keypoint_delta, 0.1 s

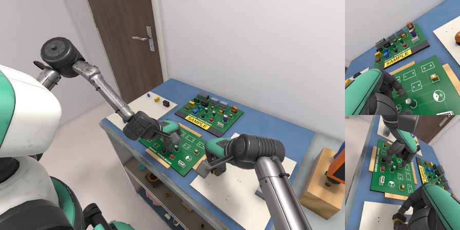R 79 460 286, -1 100 -2, -34 2 94, 5, tips 15 34 124, 16 62 125, 7 45 63, -10 43 56, -22 42 51. L -43 497 416, 7 100 1, -52 5 -86, 16, tips 15 -27 124, 17 -71 125, 7 -44 68, -10 -42 59, -22 -41 54. Base. Camera 551, -6 64 76, 100 10 0

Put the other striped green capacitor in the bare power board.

R484502529494501503506501497t501513496i502488496m500500500r500500500l500500500 L469482525502501494493501508t500503499i499501500m500500506r500501504l501502505 B500500500
